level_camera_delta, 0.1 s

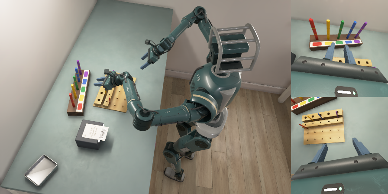R 57 1046 1073, -61 79 0, 5 3 100, 80. L -211 1040 885, -83 50 26, 30 0 95, 30. Base. Camera 1219, 6 80 60, 100 -7 0

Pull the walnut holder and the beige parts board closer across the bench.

R478533466499505489500 L463533513501501501500
